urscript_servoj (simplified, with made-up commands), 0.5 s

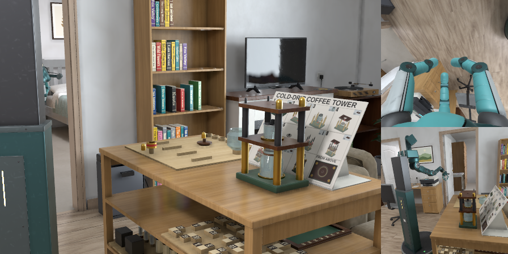R joints -11 61 46 -26 -62 -134, 763 93 1017, 25 8 -97, -86 48 -18, 32, tips 0 -24 153, 21 12 152, -21 12 152. Torso joints 681. Base. Camera -1455 -389 1273, 98 -10 -18, -10 -100 -1
servoj([-0.1910, 1.0691, 0.8010, -0.4513, -1.0878, -2.3384])
rq_move(200)
set_thumb([0.000, -0.024, 0.153])
set_index([0.021, 0.012, 0.152])
set_middle([-0.021, 0.012, 0.152])
set_torso([0.681])
set_base([0.000, 0.000, 0.0000])

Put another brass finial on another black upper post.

servoj([-0.1925, 1.0639, 0.8150, -0.4508, -1.0955, -2.3410])
set_thumb([0.000, -0.024, 0.152])
set_index([0.021, 0.013, 0.152])
set_middle([-0.021, 0.013, 0.153])
set_base([0.144, 0.001, 0.0068])
